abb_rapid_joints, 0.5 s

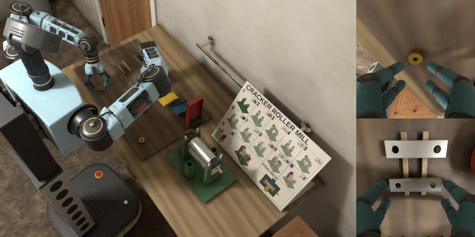R joints 96 3 -118 68 -73 67 70, 512 10 847, 0 1 -100, -99 17 0, 92, tips 19 -54 131, 19 54 131, -19 54 131, -19 -54 131. L joints 90 64 -108 130 -84 67 26, 312 151 870, -20 -28 -94, 81 -58 0, 37, tips 19 26 131, 19 -26 131, -19 -26 131, -19 26 131. Torso joints 677. Base. Camera -172 -849 2119, 40 40 -82, 70 -71 -1
T_ROB_R: MoveAbsJ [95.8,2.9,-117.9,68.0,-73.2,66.7,69.9], vmax, fine, tool0;
T_ROB_R: g_MoveTo 92.2;
T_ROB_R: Set_thumb [18.5,-54.4,131.1];
T_ROB_R: Set_index [18.6,54.0,130.9];
T_ROB_R: Set_middle [-18.6,54.4,131.3];
T_ROB_R: Set_ring [-18.6,-53.9,130.9];
T_ROB_L: MoveAbsJ [89.8,64.4,-107.9,130.1,-83.6,66.7,25.9], vmax, fine, tool0;
T_ROB_L: g_MoveTo 36.6;
T_ROB_L: Set_thumb [18.8,26.5,130.6];
T_ROB_L: Set_index [18.6,-26.3,130.6];
T_ROB_L: Set_middle [-18.6,-26.1,131.4];
T_ROB_L: Set_ring [-18.6,26.2,131.3];
Set_torso [676.9];
Set_base [0.0,0.0,0.0];

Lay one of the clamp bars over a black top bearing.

T_ROB_R: MoveAbsJ [96.0,3.0,-117.8,68.3,-73.2,66.8,70.1], vmax, fine, tool0;
T_ROB_R: g_MoveTo 92.6;
T_ROB_R: Set_thumb [18.5,-54.5,131.0];
T_ROB_R: Set_index [18.6,54.3,130.8];
T_ROB_R: Set_middle [-18.6,54.0,131.2];
T_ROB_R: Set_ring [-18.6,-54.3,130.9];
T_ROB_L: MoveAbsJ [89.7,62.8,-111.3,128.5,-84.9,64.2,23.5], vmax, fine, tool0;
T_ROB_L: g_MoveTo 36.5;
T_ROB_L: Set_index [18.6,-26.3,130.5];
T_ROB_L: Set_middle [-18.6,-26.0,131.5];
T_ROB_L: Set_ring [-18.6,26.0,131.3];
Set_torso [675.0];
Set_base [-0.1,-0.1,0.0];
